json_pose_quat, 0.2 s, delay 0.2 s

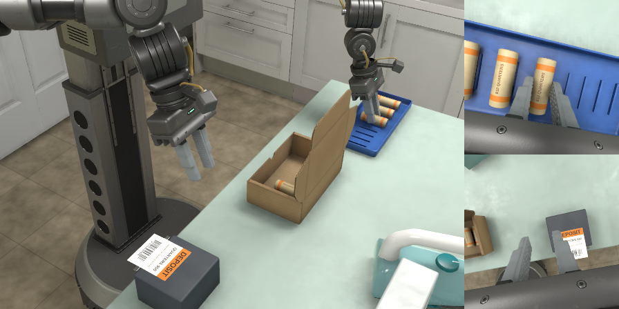R 568 -365 275, 34 2 -94, 7 -100 0, 30. L 609 307 27, 34 2 -94, 7 -100 0, 25. Base. Camera 1031 -893 863, -47 62 -62, 80 60 0
{"right": {"position": [0.568, -0.365, 0.275], "rotation": [0.004, -0.984, -0.033, -0.174], "gripper": 0.030}, "left": {"position": [0.609, 0.307, 0.027], "rotation": [0.007, -0.984, -0.033, -0.173], "gripper": 0.025}, "base": [0.000, 0.000, 0.000]}

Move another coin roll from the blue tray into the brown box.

{"left": {"position": [0.609, 0.306, 0.041], "gripper": 0.012}}
